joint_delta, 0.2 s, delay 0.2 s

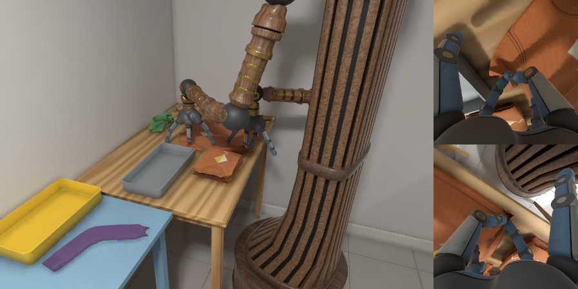R joints -18 -18 -24 111 -7 -93 -57, 287 17 832, 0 0 -100, -14 99 0, 0, tips 0 -10 174, 129 0 171, 0 8 173, -125 0 173. L joints 69 16 -92 95 16 -94 154, 548 183 841, 0 0 -100, 64 -77 0, 0, tips 0 8 174, 116 0 177, -1 -5 172, -116 0 177. Torso joints 589. Base. Camera -452 1206 1580, 55 -69 -47, -77 -63 2

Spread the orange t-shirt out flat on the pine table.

R500500500503500497500500t500516490i501500500m500476482r500500500 L495501504503501495501500t500499505i529500480m501498507r470500480 B500500500
